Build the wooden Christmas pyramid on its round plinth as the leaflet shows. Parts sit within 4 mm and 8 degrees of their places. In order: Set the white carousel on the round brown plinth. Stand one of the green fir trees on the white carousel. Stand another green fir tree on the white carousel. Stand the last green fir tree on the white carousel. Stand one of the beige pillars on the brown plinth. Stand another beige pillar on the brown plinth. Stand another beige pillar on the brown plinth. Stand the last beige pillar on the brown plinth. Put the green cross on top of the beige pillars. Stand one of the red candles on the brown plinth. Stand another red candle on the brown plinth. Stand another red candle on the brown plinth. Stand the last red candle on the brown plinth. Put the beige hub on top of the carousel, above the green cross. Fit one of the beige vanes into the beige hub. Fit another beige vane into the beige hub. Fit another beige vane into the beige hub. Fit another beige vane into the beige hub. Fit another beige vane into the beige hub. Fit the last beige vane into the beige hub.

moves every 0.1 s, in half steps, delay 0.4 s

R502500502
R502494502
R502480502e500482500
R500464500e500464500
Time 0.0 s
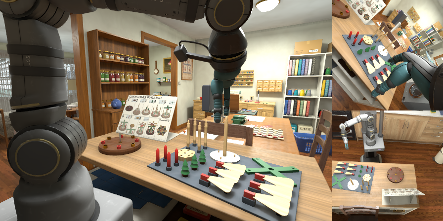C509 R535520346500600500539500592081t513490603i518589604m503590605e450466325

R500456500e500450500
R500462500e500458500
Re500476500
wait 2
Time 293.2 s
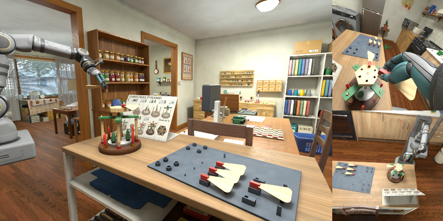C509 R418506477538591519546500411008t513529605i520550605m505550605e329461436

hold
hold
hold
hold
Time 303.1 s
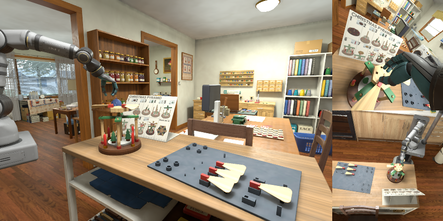C509 R430516471490598518584499554021t512523605i520556605m505557606e344460418

B504435510
B504432511
B504430511
B505428511
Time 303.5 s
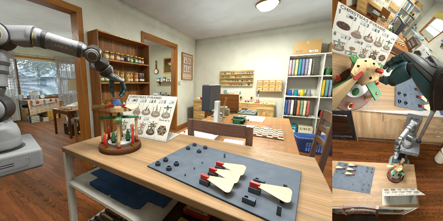C509 R445516459490598518583499556021t512523605i520556605m505557606e360460403

B505425512
B505423512
B505422512
B505421512
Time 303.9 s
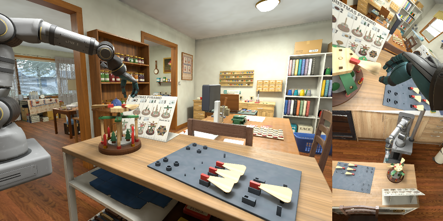C509 R464516444489598517581499558021t512523605i520556605m505557606e381460386

B505419513
B505418513
B505418513
B505419513
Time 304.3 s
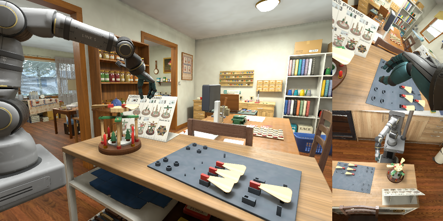C509 R489516427489598517579499561021t512523605i520556605m505557606e406460367

B505419513
B505420513
B505420512
B505422512
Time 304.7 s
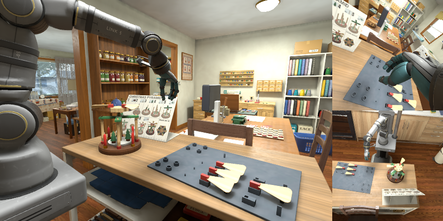C509 R510516413488598517577499564021t512523605i520556605m505557606e432460349

B505423512
B505425512
B505427511
B504429511
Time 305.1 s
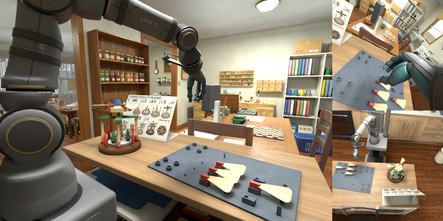C509 R534516398487598516575499566021t512523605i520556605m505557606e458460331

B504432511
B504435510
B504438510
B504441509
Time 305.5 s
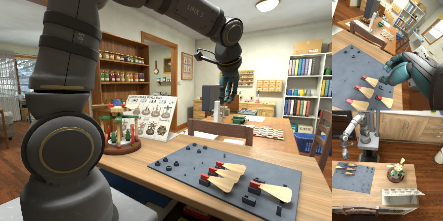C509 R560516384487598516572499569021t512523605i520556605m505557606e482460316

B503445509
B503449508
B503453507
B503457506
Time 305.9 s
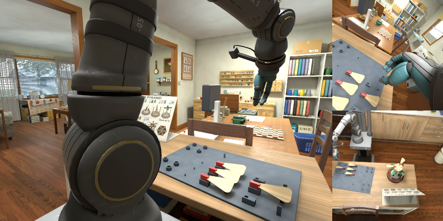C509 R577516375486598515571499571021t512523605i520556605m505557606e504460304

B502461506
B502465506
B501470505
B501475504
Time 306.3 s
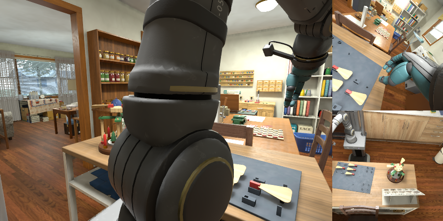C509 R593516367486598515569499572021t512523605i520556605m505557606e521460295

B501480503
B501485502
B501490501
hold
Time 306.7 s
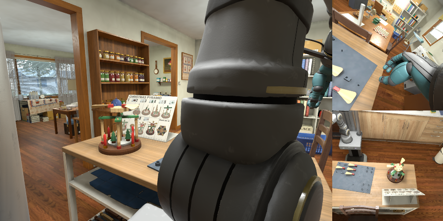C509 R603516362486598515568499573021t512523605i520556605m505557606e531460289

B500497503
B499495508
R500500500 B498490515
B498484522
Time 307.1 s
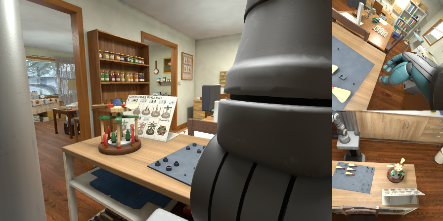C509 R608516360486598515568499574021t512523605i520556605m505557606e536460287

B498478529
B497473536
B497468543
B497464550
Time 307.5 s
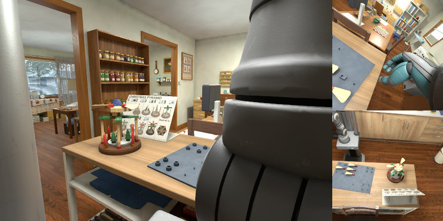C509 R607516361485598514565499576021t512523605i520556605m505557606e537460286

B497459556
B496455561
B496451567
B496448572
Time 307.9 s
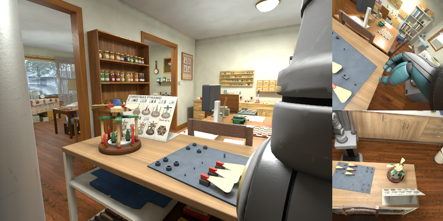C509 R606516363484598513557499582021t512523605i520556605m505557606e545460281

B496444576
B496441580
B497439584
B497437587
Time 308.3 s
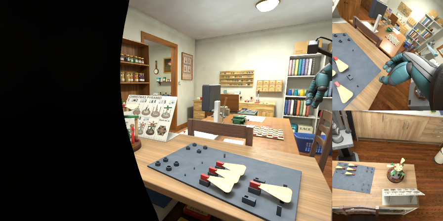C509 R603516367482598510542499591021t512523605i520556605m505557606e559460275

B496435588
B496434590
B496433591
B497433592
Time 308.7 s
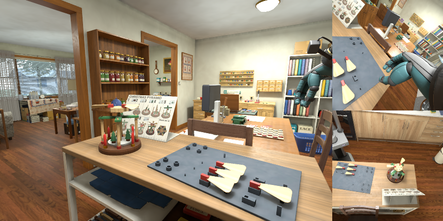C509 R598516372480598505517499598021t512523605i520556605m505557606e577460272

B497433592
B497433591
B496434589
B496436587
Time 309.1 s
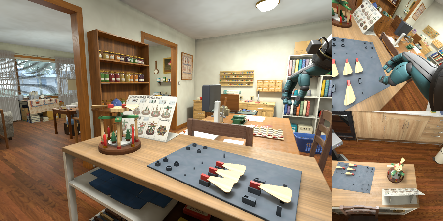C509 R594516374480598500495499600021t512523605i520556605m505557606e597460272

B496438585
B497440582
B497443579
B496446574
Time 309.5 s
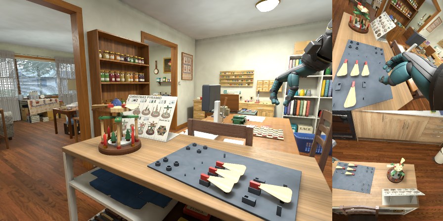C509 R587516376480598495467499595021t512523605i520556605m505557606e616460278

B496450569
B496453564
B497457559
B497461553
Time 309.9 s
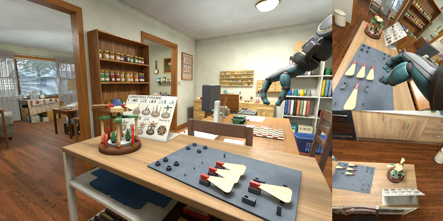C509 R581516377482598491449499586021t512523605i520556605m505557606e631460288

B497466547
B497471540
B497476533
B498481526
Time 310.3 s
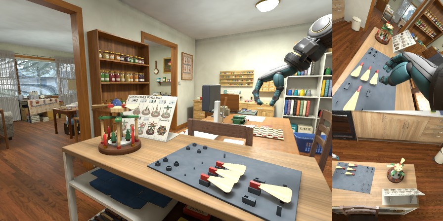C509 R576516376484598487434499575021t512523605i520556605m505557606e641460297

B498487519
B499492511
hold
hold
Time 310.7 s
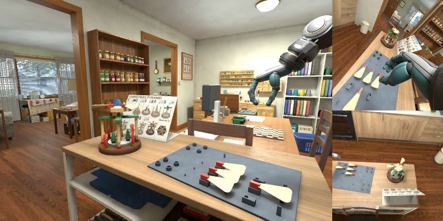C509 R574516375485598486427499568021t512523605i520556605m505557606e646460303

hold
hold
hold
R500516500500496500500
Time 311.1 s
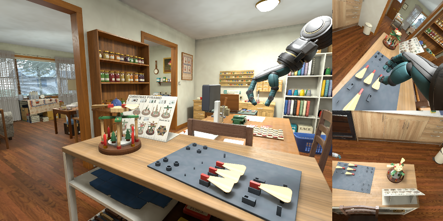C509 R573516375485598485425499567021t512523605i520556605m505557606e647460304

R498532500500490498500
R498548500502478498500
R498552500502468498500
R498552500505460497500
